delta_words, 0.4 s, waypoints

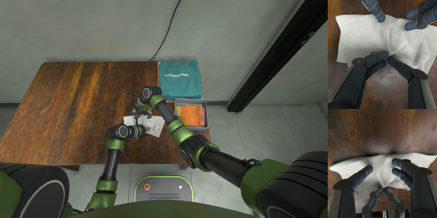R -125 828 427, 2 100 -4, 100 -2 -1, 40, tips 0 -29 146, 12 28 147, -12 28 147. L -141 839 342, -4 90 44, 100 3 3, 0, tips 0 19 144, 12 3 145, -12 2 144. Base. Head 0 60. Camera 868, 0 87 50, 100 0 0

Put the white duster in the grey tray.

R right 1 down 26t500500500i500500500m500500500 L right 0t500489496i500508496m500507497 B500500500 E501500
